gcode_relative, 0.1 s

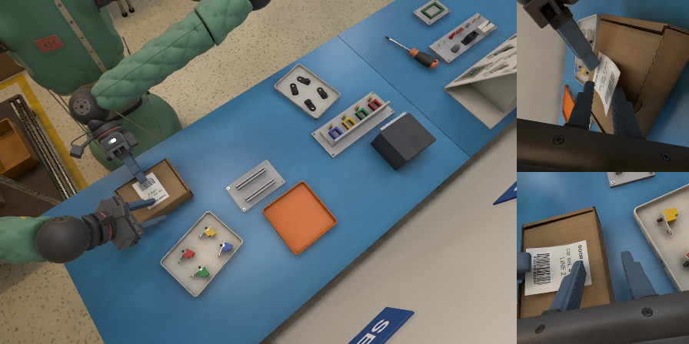R 822 -55 971, 0 71 -70, 100 0 0, 44. L 729 -37 980, 89 0 -47, -47 1 -89, 22. Base. Camera 1102 27 1692, -27 24 -93, 61 79 3

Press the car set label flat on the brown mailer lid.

T1 G91 G1 X0.0 Y0.0 Z0.0 A0.0 B0.0 C0.0 S44.5
T2 G91 G1 X-6.3 Y0.4 Z3.0
